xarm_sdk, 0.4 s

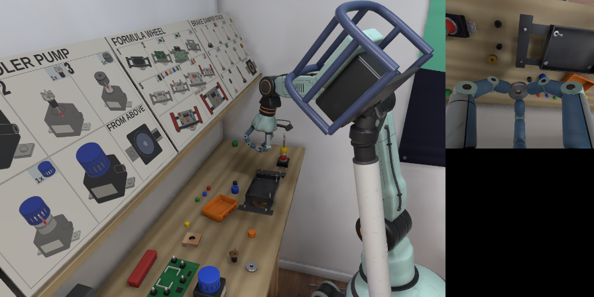R 465 -41 145, 16 9 -98, 3 99 10, 28, tips 0 -24 132, 18 10 131, -18 10 131. Base. Camera -172 880 691, 60 -67 -43, -76 -65 -4
arm.set_servo_cartesian([464.7, -40.8, 145.1, 174.4, 9.1, 177.2])
arm.set_gripper_position(166)
arm.move_thumb(0.0, -24.1, 131.8)
arm.move_index(17.9, 10.1, 130.8)
arm.move_middle(-18.1, 10.4, 130.7)
base.move(0.0, 0.0, 0.0)

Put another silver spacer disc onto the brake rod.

arm.set_servo_cartesian([464.2, -139.5, 162.9, 177.6, 4.2, 178.2])
arm.set_gripper_position(76)
arm.move_thumb(0.0, -20.9, 129.7)
arm.move_index(12.9, 7.2, 127.3)
arm.move_middle(-14.2, 8.1, 129.0)
